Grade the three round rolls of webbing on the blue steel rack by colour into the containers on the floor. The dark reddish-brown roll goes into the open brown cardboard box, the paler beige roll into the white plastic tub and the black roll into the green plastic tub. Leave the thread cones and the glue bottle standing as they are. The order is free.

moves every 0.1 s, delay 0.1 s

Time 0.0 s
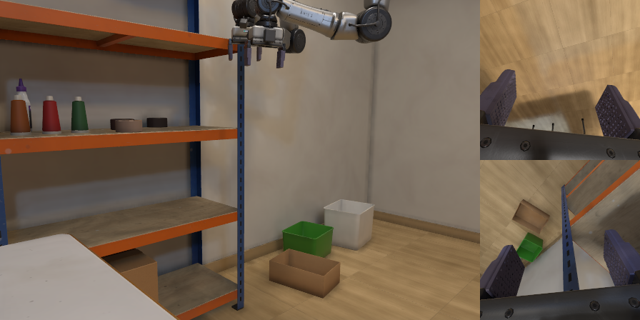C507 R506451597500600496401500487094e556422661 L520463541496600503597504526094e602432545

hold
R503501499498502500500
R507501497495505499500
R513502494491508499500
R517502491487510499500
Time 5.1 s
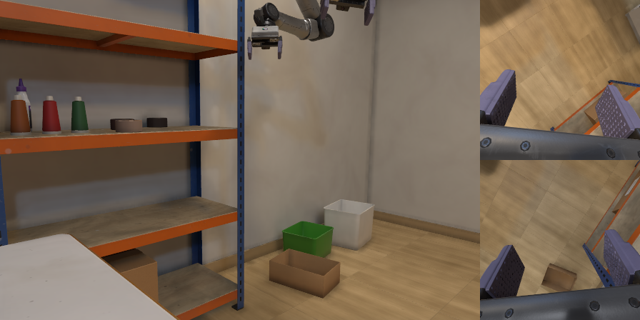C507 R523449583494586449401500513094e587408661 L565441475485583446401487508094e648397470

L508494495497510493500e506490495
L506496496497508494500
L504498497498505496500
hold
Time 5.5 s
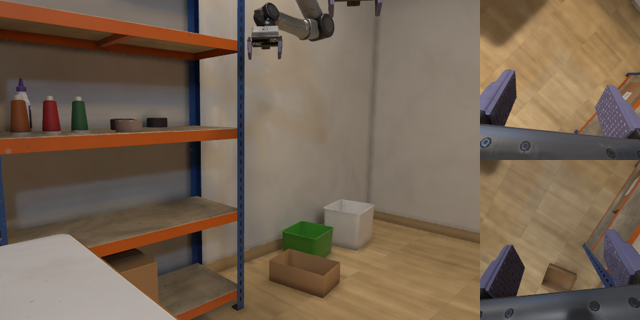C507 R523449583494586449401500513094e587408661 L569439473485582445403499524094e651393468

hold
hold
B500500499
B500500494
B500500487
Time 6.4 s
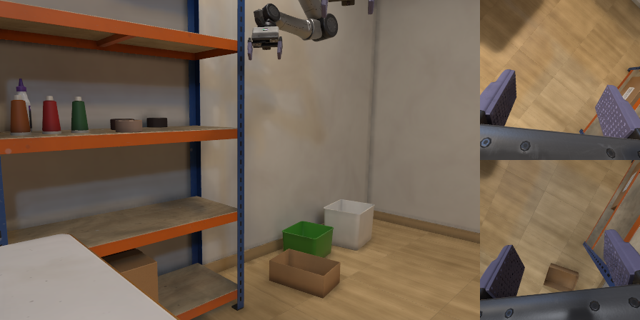C507 R523449586491586449402500519094e591408660 L563439473482582445405500531094e644392464

B499500447
B499500441
B498500436
B498499431
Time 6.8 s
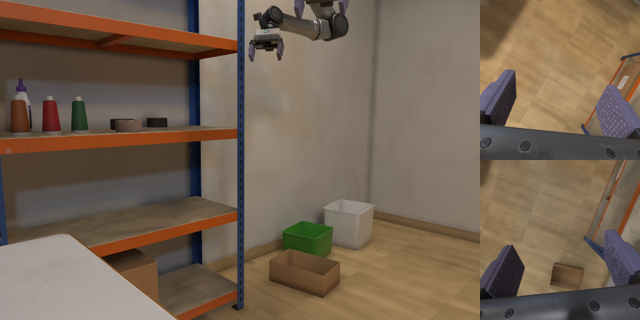C507 R524449594484586451405500531094e603408659 L549439477475582448410500543094e625392456

B498499427
B498500423
B498500419
B498499417
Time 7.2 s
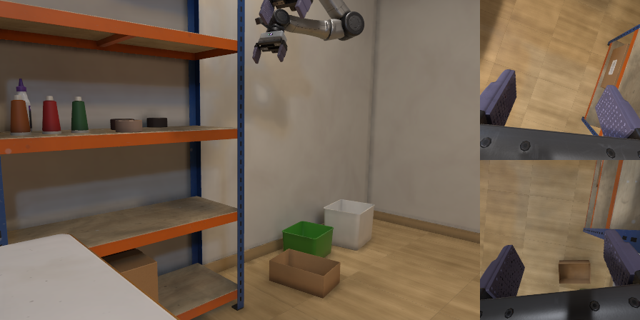C507 R527449607474586455414500550094e618408653 L527439488465582454421500561094e597392451

B498498416
B498498415
B498499416
B498499417
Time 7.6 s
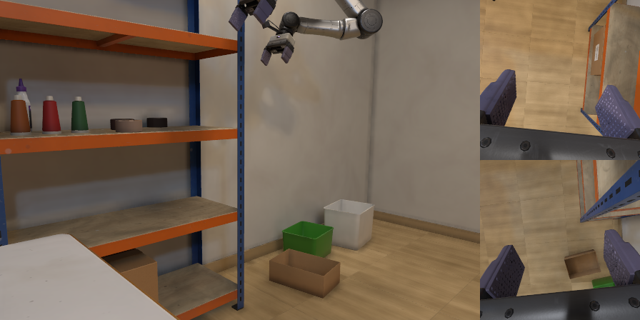C507 R536449623463586464431500572094e634408644 L503439508454582465440500580094e563392453

B498499419
B499498422
B499498425
B499499429
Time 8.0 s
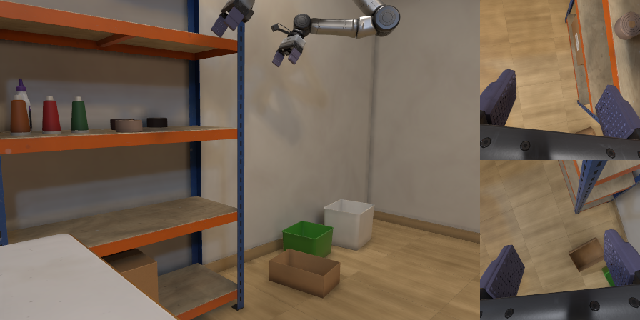C507 R547449634456586474450501587094e647408631 L487439530447582478462500592094e532392462

B499499434
L500500500 B499499439
B499499446
B500499453
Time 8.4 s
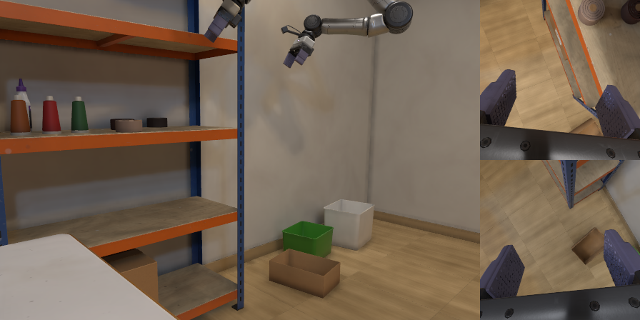C507 R557449641451586483469500595094e655408618 L477439552443582489481500598094e509392476

B500499460
B499499467
B500499475
B500500483
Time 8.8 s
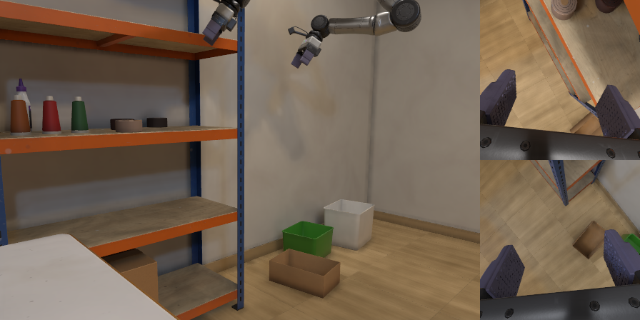C507 R564449645450586490481500598094e658408609 L474439566442582496493500600094e496392486

B500500491
hold
hold
hold
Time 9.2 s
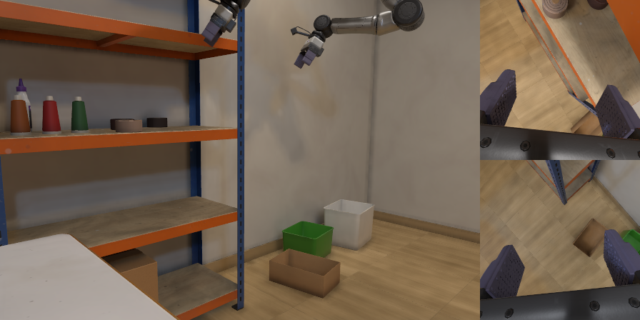C507 R566449646449586491484500599094e659408607 L473439570442582498496500600094e492392490

hold
hold
hold
R500503500 L500503500
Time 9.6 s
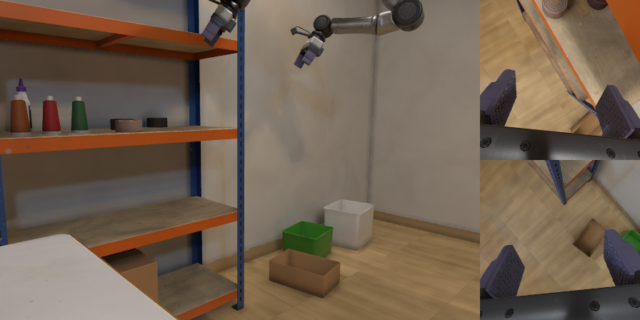C507 R566449646449586491484500599094e659408607 L473439569442582498496500600094e492392490

R500508500e500508500 L500508500e500508500
R500513500e500514500 L500513500e500514500
R500517500e500519500 L500517500e499519500
R500521500e500520500 L500520500e500520500
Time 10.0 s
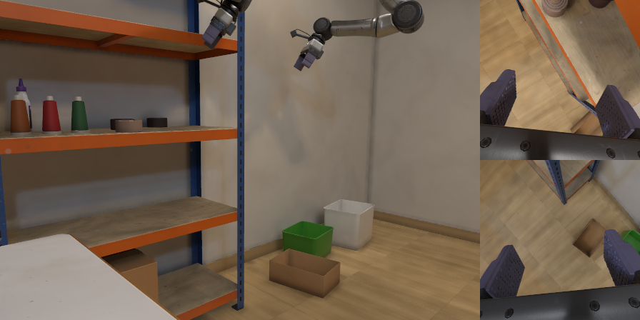C507 R566453646449586491484500599094e659411607 L473442570442582498496500600094e492395490

R500525500e500521500 L500525500e501522500
R500524500e500521500 L500525500e501522500
R500523500e500521500 L500524500e501522500
R500522500e500521500 L500522500e500521500
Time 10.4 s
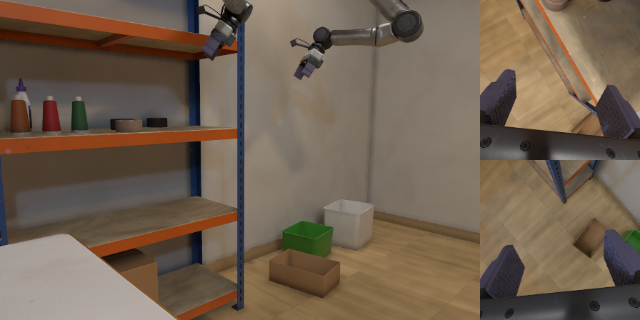C507 R566461646449586491484500599094e659420607 L473451569442582498496500600094e493404490

R500521500e500521500 L500521500e500521500
R500520500e500521500 L500519500e499521500
R500520500e500521500 L500520500e500521500
R500521500e500521500 L500521500e500521500
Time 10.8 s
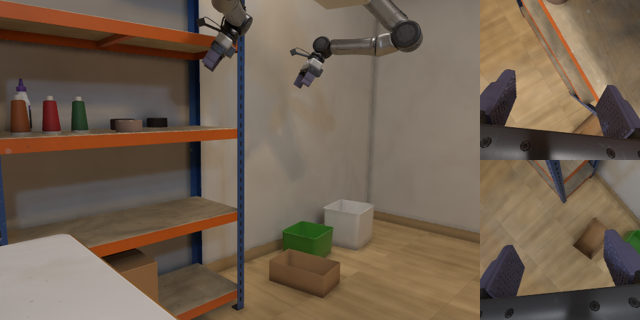C507 R566471646449586491484500599094e659429607 L473460569442582498496500600094e493413490

R500521500e500521500 L500521500e500521500
R500521500e500521500 L500521500e500521500
R500520500e500521500 L500520500e500521500
R500521500e500521500 L500521500e500521500
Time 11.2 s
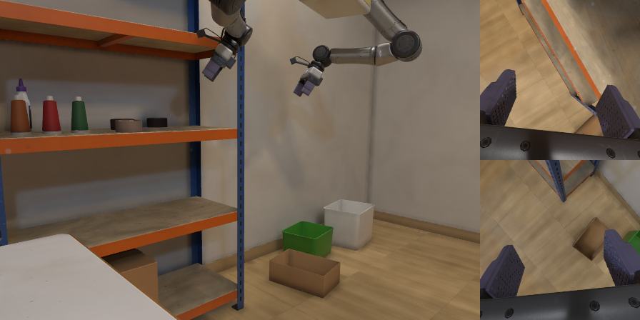C507 R566480646449586491484500599094e659438607 L473469569442582498496500600094e493422490

R500521500e500521500 L500521500e500521500
R500521500e500521500 L500521500e500521500
R500521500e500521500 L500521500e500521500
R500520500e500521500 L500520500e500521500
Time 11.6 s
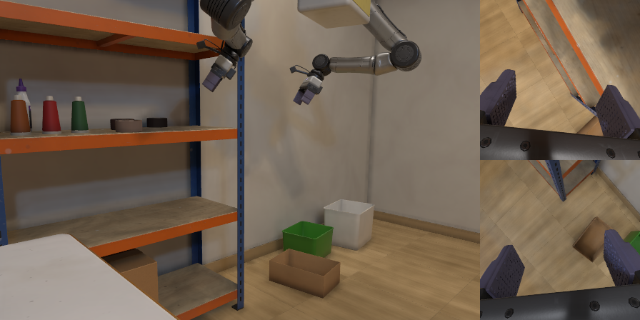C507 R566490646449586491484500599094e659447607 L473479569442582498496500600094e493431490

R500520500e500521500 L500520500e500521500
R500520500e500521500 L500520500e499521500
R500521500e500521500 L500521500e499521500
R500521500e500521500 L500521500e500521500
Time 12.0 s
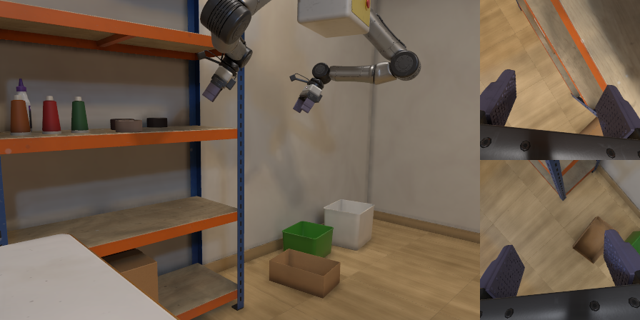C507 R566499646449586491484500599094e659456607 L473488570442582498496500600094e493440490

R500519500e500521500 L500519500e500521500
R500515500e500521500 L500515500e499519500
R500510500e500515500 L500510500e498513500
R500505500e500507500 Le499506500
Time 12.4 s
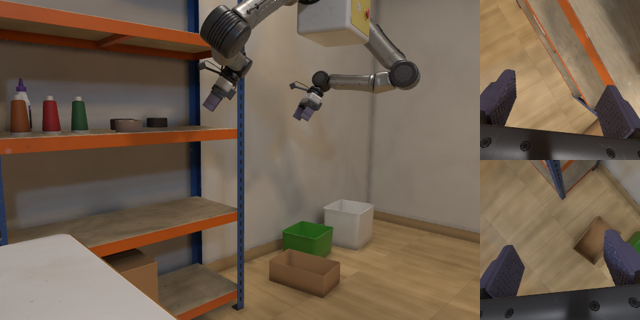C507 R566506646449586491484500599094e659465607 L473495570442582498496500600094e492449490

hold
hold
L487501500500504498500
L471501499500509497500
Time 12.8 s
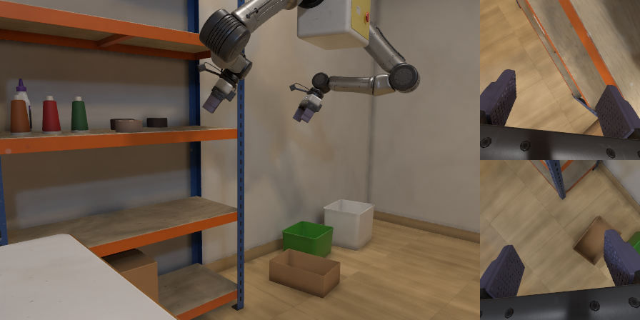C507 R566507646449586491484500599094e659467607 L473497569442582498496500600094e492450490

L456500497500512497500
L449499494500513497500
L446498491500512498500
L446498489500511500500
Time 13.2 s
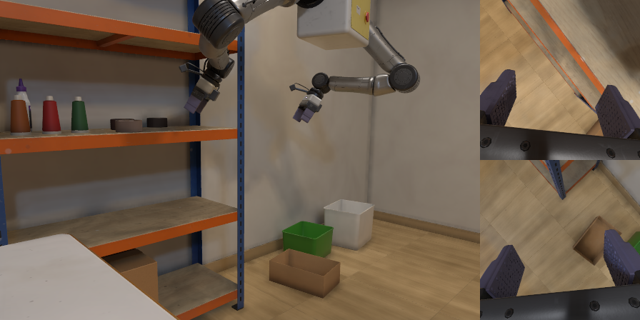C507 R566508646449586491484500599094e659467607 L457497568446584506512500599094e488441486

L446499488500509501500
L447500488501507502500
L447500488501506502500
L448500488501505502500
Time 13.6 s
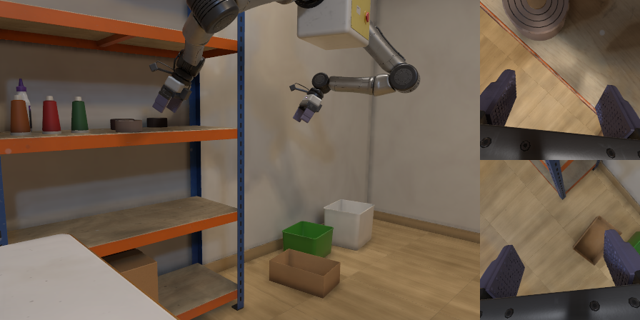C507 R566508646449586491484500599094e659467607 L434497564447584514525500597094e485433484

L452501490501504502500
L461501492500503502500
L479501495
L494501498
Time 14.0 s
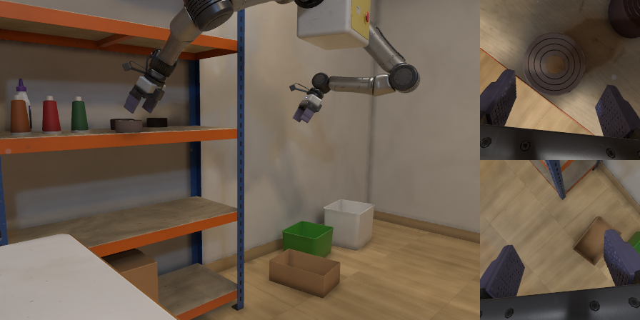C507 R566508646449586491484500599094e659467607 L414497559446582518532500595094e482432487

L501501500500500500500
hold
L500502500
L499511500
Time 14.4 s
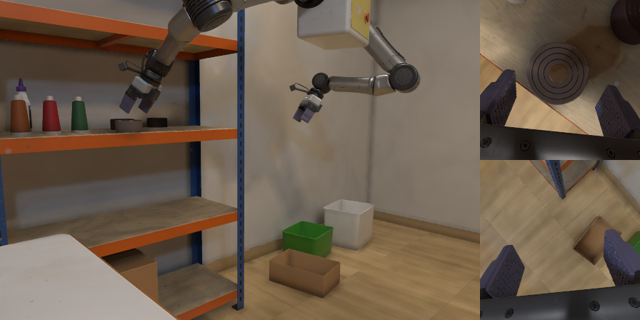C507 R566508646449586491484500599094e659467607 L412497559446582518532500595094e481432487

L498521500
L496525502
L493523503
L489517504
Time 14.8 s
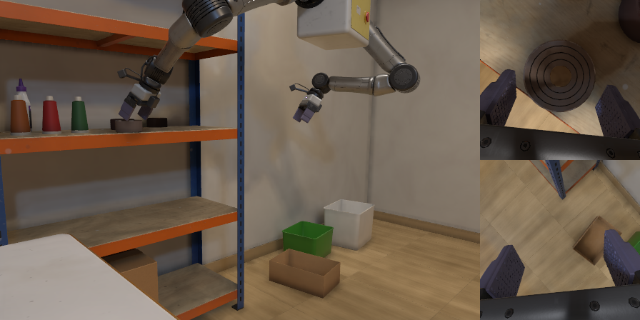C507 R566508646449586491484500599094e659467607 L411504559446582518532500595094e481436490

L487511504
L488506504
L491504503501500500460
L495502502500500500460
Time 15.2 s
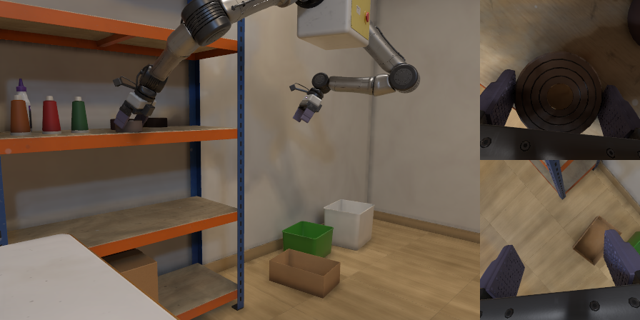C507 R566508646449586491484500599094e659467607 L406509561446582518532500595094e480440495

L497500500500500500460
hold
L500500500500500500460
L500500500500500500490
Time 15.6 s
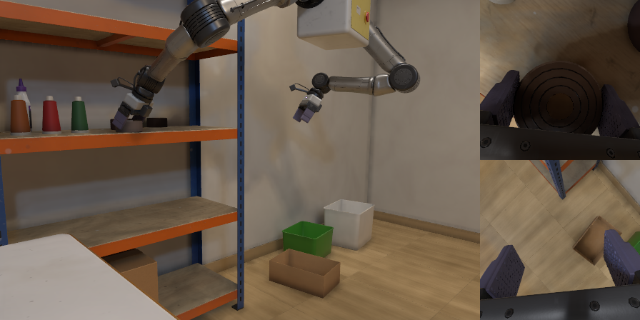C507 R566508646449586491484500599094e659467607 L404510561446582519532500595086e479440496

L500500500500500500490
L500500500500500500490
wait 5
L508491497
L519483494500500501500
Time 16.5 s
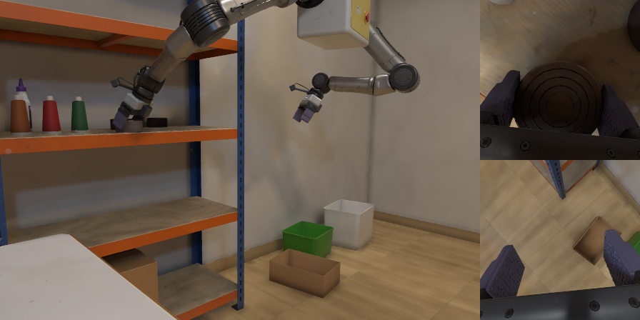C507 R566508646449586491484500599094e659467607 L404510561446582519532500595085e479440496

L533487488500501502500
L546497485501501502500
L552506483501501502500
L553512484501501502500
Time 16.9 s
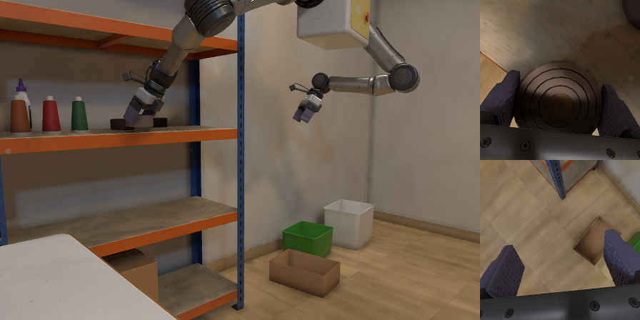C507 R565508646449586491484500599094e659467607 L415505558445581519533500595085e484435485

L552516485501500502500
L551519486501499502500
L549523488500498501500
L548527489500497500500
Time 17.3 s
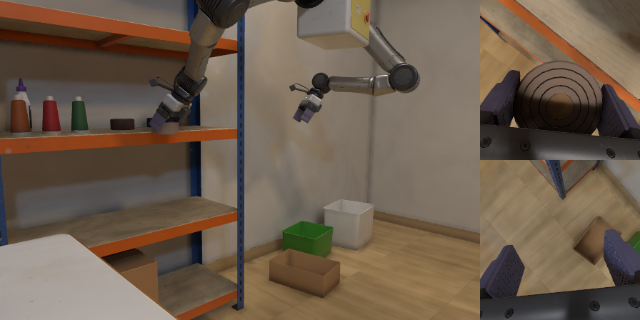C507 R566508646449586491484500599094e659467607 L440511550442579520533500595085e492432476

L547530491500496499500
L546531491500494499500
L547530491499493499500
L549528489499492499500
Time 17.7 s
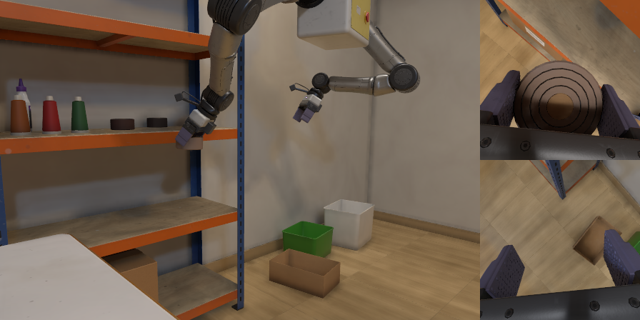C507 R566508646449586491484500599094e659467607 L460524546441579517527500596085e500438474

L549525487500491499500
L548523486500491499500
L542520487500493499500
L533515490500494499500
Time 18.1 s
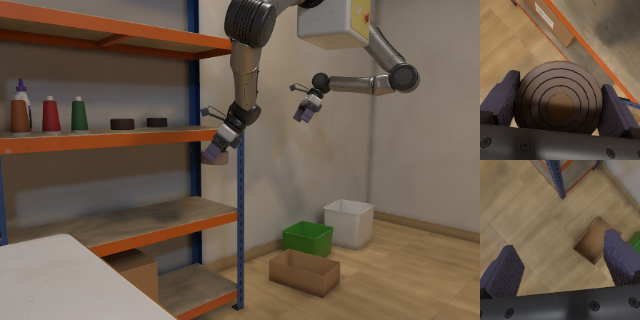C507 R566508646449586491484500599094e659467607 L478534541440580510516500599085e509446473

L519508494
hold
L500500500
hold
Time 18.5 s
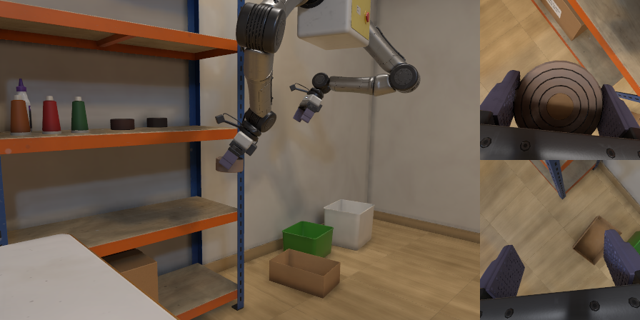C507 R566508646449586491484500599094e659467607 L490539538440580506509500600085e514449473

hold
B499498498
B498495494
B497492489
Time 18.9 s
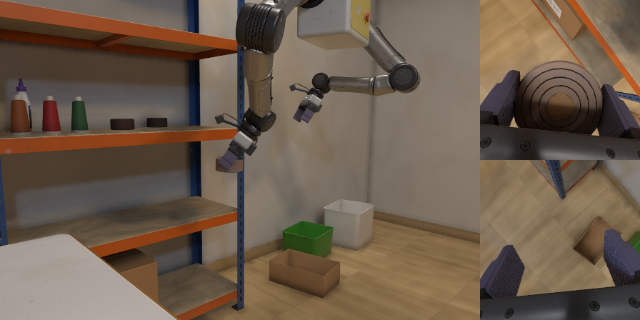C507 R566508646449586491484500599094e659467607 L490539538441580506509500600085e514449473

B497488484
B496484480
B494481476
B493477471
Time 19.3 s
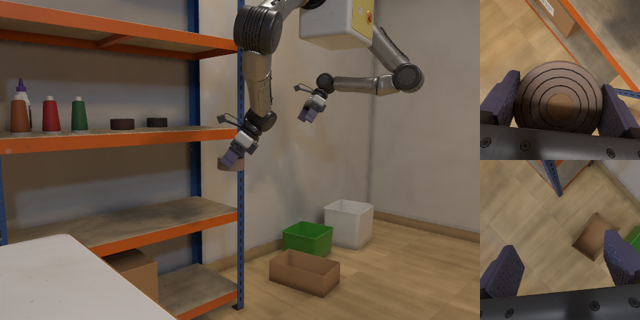C507 R571508649449586493487500599094e663467607 L491539544441580508513500599085e513449480

B494473467
B494469463
B493464459
B493460456
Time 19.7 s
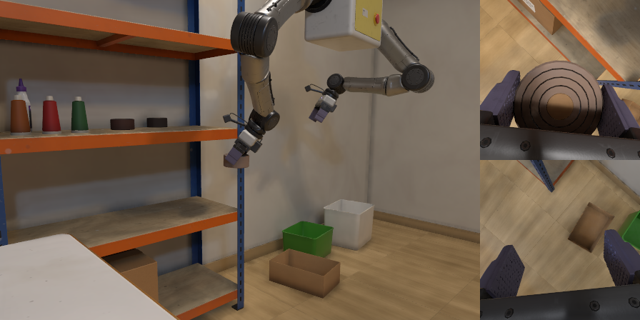C507 R586508659449586499498500600094e673467608 L496539563442580514523500597085e511449495

B494456452
B495452449
B497447445
B499444443
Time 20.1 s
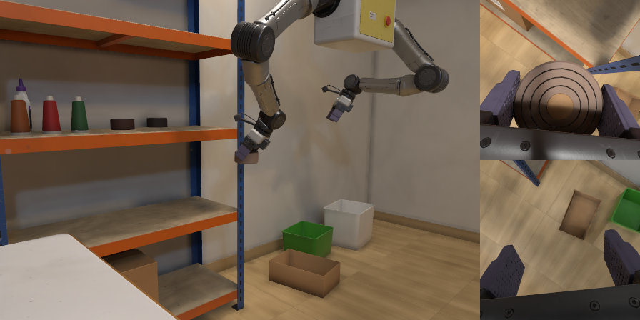C507 R608508672449586506512500599094e688467610 L506539590444580522537500593085e511449521

B501440441
B504437438
B507434436
B511431434
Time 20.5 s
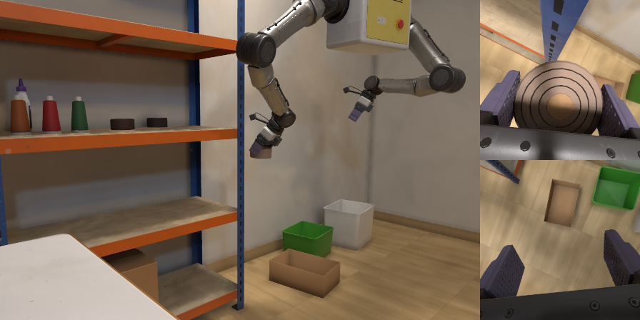C507 R638508689451586515529500596094e705467614 L522539626449580531552500585085e515449557

B515429433
B518429432
B522428431
B527428430
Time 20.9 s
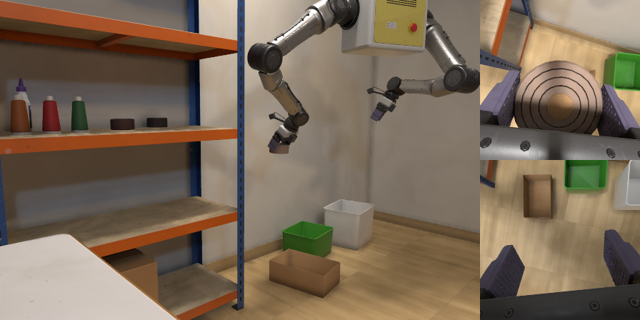C507 R672508707454586524547500588094e723467620 L546539668456580541568500573085e526449602

B531430430
B534432429
B536434430
B539437431
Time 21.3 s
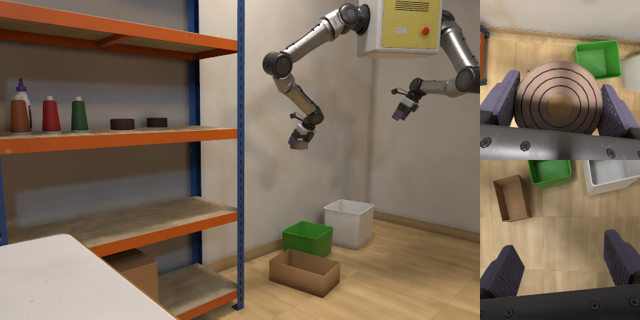C507 R708508725460586533565500576094e739467628 L577539713466580549582500557085e543449652

B542441433
B544445434
B545449435
B545454437
